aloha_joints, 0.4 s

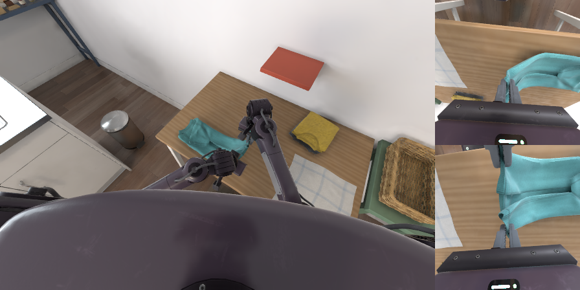R joints 11 0 -22 96 8 -108 42, 474 -106 118, -2 -4 -100, 48 88 -5, 7. L joints 4 20 -53 117 -14 -77 45, 364 -43 120, 40 -24 -88, 47 88 -3, 6. Torso joints 816. Base. Camera 118 6 728, 46 5 -88, 10 -99 0
[0.067, 0.357, -0.928, 2.049, -0.253, -1.344, 0.782, 0.06, 0.198, 0.005, -0.377, 1.671, 0.141, -1.889, 0.732, 0.06, 0.816, 0.000, 0.000, 0.000]

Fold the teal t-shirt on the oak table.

[0.053, 0.355, -0.907, 2.048, -0.263, -1.337, 0.774, 0.05, 0.208, 0.003, -0.384, 1.656, 0.141, -1.888, 0.737, 0.04, 0.816, 0.027, 0.050, 0.000]
